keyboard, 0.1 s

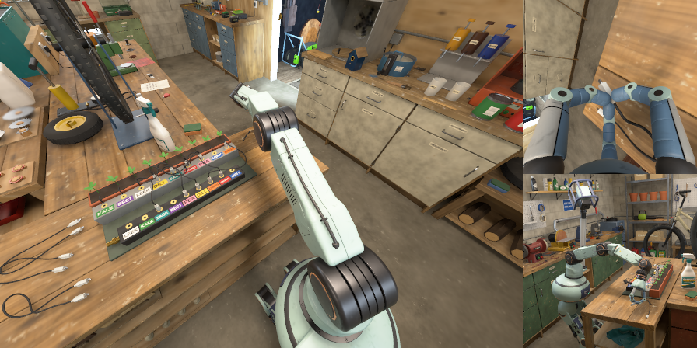R 53 561 764, 54 81 25, -73 59 -34, 6, tips 0 -8 128, 11 5 133, -11 5 132. Base. Camera 1510, 0 78 63, 100 0 0

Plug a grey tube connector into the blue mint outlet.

> d1 r6 s3 x6 index -1 -1 -1
